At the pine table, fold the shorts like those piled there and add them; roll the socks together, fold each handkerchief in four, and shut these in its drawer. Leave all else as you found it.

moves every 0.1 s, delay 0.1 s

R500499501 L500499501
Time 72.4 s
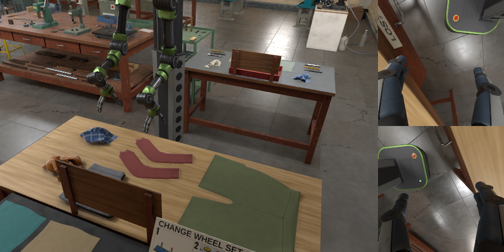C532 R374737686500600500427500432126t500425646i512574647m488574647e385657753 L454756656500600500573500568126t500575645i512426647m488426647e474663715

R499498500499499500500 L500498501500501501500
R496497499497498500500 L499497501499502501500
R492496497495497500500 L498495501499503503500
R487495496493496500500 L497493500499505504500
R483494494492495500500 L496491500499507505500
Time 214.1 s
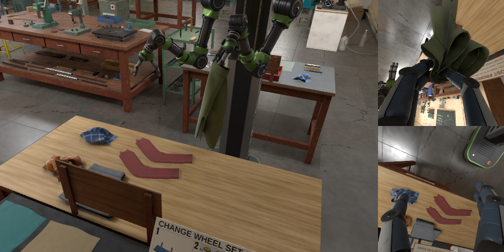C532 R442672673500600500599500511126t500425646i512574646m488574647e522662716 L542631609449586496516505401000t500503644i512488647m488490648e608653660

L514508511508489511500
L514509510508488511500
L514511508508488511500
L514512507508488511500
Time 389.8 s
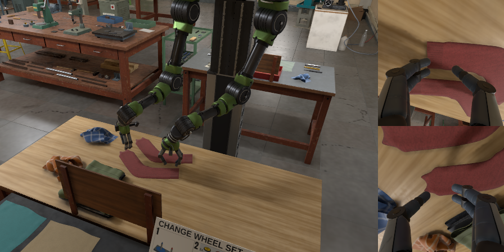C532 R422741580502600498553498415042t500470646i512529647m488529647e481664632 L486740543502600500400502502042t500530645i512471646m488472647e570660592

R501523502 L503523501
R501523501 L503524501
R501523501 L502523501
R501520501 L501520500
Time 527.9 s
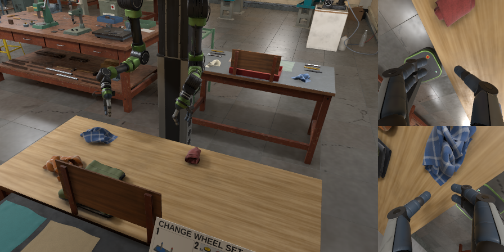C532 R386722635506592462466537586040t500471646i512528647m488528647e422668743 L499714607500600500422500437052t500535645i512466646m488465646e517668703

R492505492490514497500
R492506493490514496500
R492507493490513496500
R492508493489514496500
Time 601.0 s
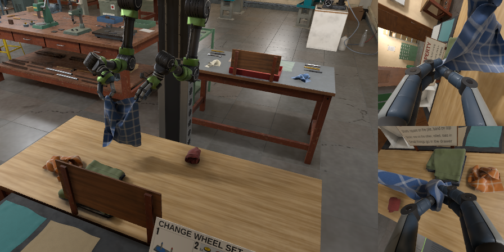C532 R401675588511570429401517501000t500493645i512503647m488503647e405666705 L446660572446543428504587549000t500500643i512494649m488498646e507667670

R509509499 L493464504489498493500
R508508499498499500500 L490468505491498495500
R506506499 L489474506493499496500
R506504500 L489478506494499497500
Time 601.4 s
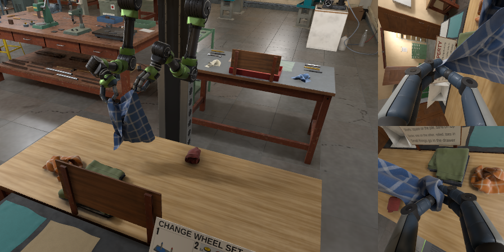C532 R404678587513569428401517499000t500493645i512503647m488503647e406666706 L443648573451537421510592537000t500500643i512494649m488498646e503666668

R505503500 L491483505
R504502501 L494487504497499499500
L496492503498500499500
hold
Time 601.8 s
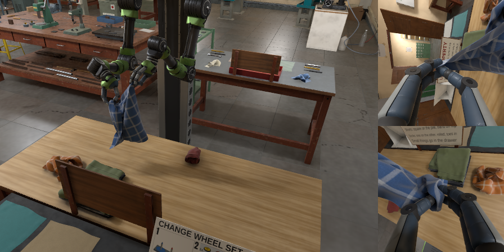C532 R405680587513568428401517498000t500493645i512503647m488503647e406666707 L440643574452534419512594533000t500500643i512494649m488498646e501665667

R501500501 L500498501
hold
hold
hold
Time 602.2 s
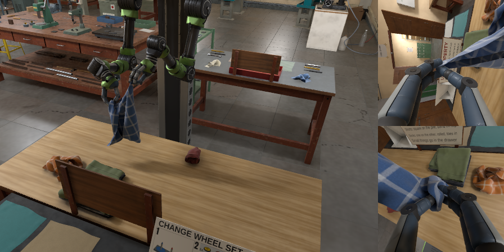C532 R406680587513568428401517498000t500493645i512503647m488503647e406666707 L440642574452534419513594532000t500500643i512494649m488498646e500665666

R500499501
hold
hold
hold
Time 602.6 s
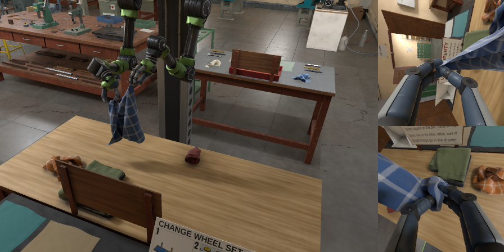C532 R406680587513568428401517498000t500493645i512503647m488503647e406666707 L440642574452534419513594532000t500500643i512494649m488498646e500665666

hold
hold
hold
hold
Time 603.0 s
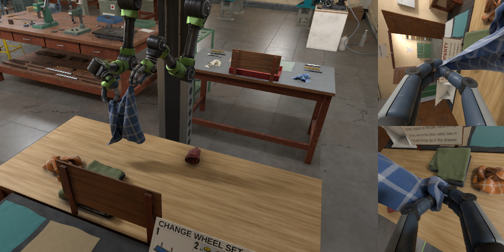C532 R406680587513568428401517498000t500493645i512503647m488503647e406666707 L440642574452534419513594532000t500500643i512494649m488498646e500665666

hold
hold
hold
hold
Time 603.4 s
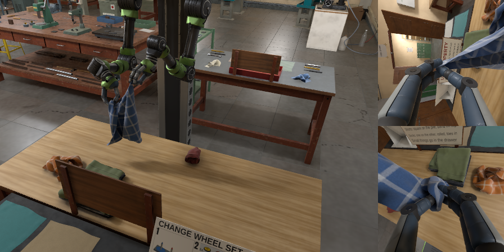C532 R406680587513568428401517498000t500493645i512503647m488503647e406666707 L440642574452534419513594532000t500500643i512494649m488498646e500665666

hold
hold
hold
hold
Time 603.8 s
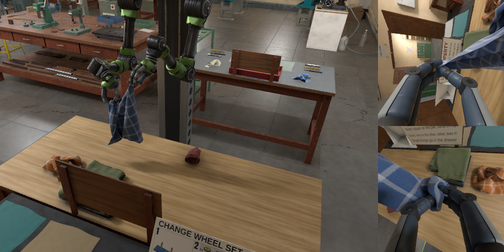C532 R406680587513568428401517498000t500493645i512503647m488503647e406666707 L440642574452534419513594532000t500500643i512494649m488498646e500665666

hold
hold
hold
hold
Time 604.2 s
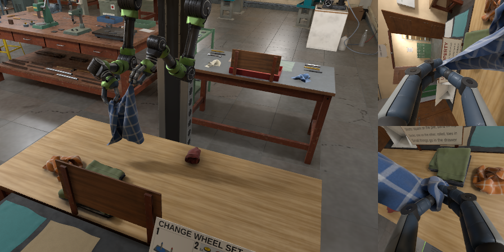C532 R406680587513568428401517498000t500493645i512503647m488503647e406666707 L440642574452534419513594532000t500500643i512494649m488498646e500665666

hold
hold
hold
hold
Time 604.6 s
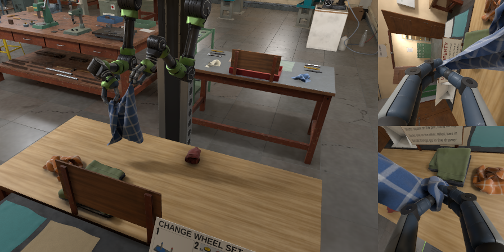C532 R406680587513568428401517498000t500493645i512503647m488503647e406666707 L440642574452534419513594532000t500500643i512494649m488498646e500665666

hold
hold
hold
hold
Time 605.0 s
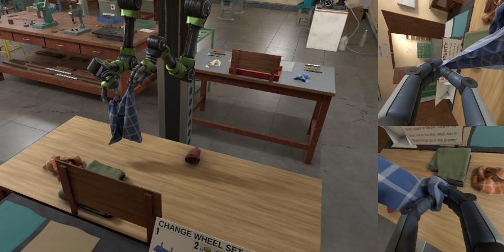C532 R406680587513568428401517498000t500493645i512503647m488503647e406666707 L440642574452534419513594532000t500500643i512494649m488498646e500665666

hold
hold
hold
hold
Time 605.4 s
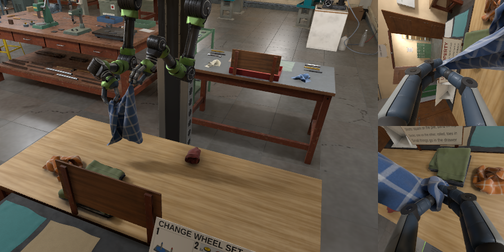C532 R406680587513568428401517498000t500493645i512503647m488503647e406666707 L440642574452534419513594532000t500500643i512494649m488498646e500665666

hold
hold
hold
hold
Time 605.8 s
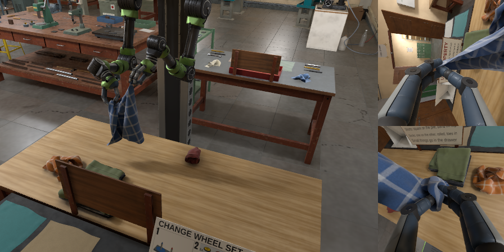C532 R406680587513568428401517498000t500493645i512503647m488503647e406666707 L440642574452534419513594532000t500500643i512494649m488498646e500665666

hold
hold
hold
hold
